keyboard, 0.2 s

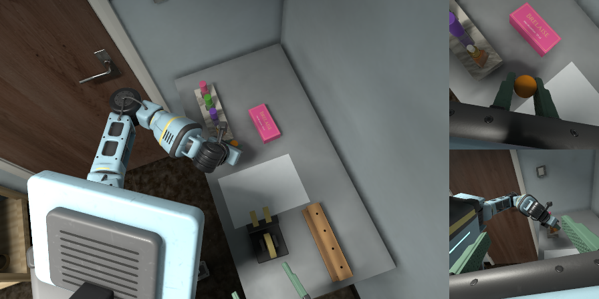R -5 730 -12, -48 7 88, 88 2 48, 110. L -81 1019 423, 30 81 50, 85 0 -52, 28. Base. Camera 1171, -10 92 37, 99 11 0

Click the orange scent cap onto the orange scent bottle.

L> a29 f6 w42 q8 x16
